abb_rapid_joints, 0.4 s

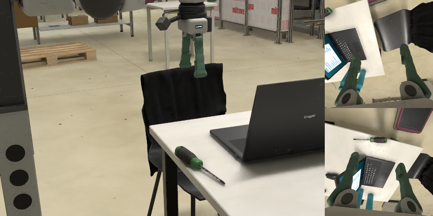R joints -3 76 130 78 -97 43, 325 -410 255, 0 1 -100, 9 100 1, 94. L joints 94 -6 25 -161 111 -149, 522 -76 393, 0 0 -100, 0 100 0, 100. Torso joints 825. Camera -126 -1387 505, 33 89 -31, 93 -36 -4
T_ROB_R: MoveAbsJ [-2.6,76.1,130.1,78.2,-96.8,43.4], vmax, fine, tool0;
T_ROB_R: g_MoveTo 93.7;
T_ROB_L: MoveAbsJ [94.2,-6.1,24.9,-161.3,110.7,-148.8], vmax, fine, tool0;
T_ROB_L: g_MoveTo 100.0;
Set_torso [825.0];

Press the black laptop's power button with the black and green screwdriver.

T_ROB_R: MoveAbsJ [-4.9,66.2,126.7,68.7,-98.7,53.5], vmax, fine, tool0;
T_ROB_R: g_MoveTo 62.0;
T_ROB_L: MoveAbsJ [94.0,-6.1,25.3,-161.4,111.0,-148.8], vmax, fine, tool0;
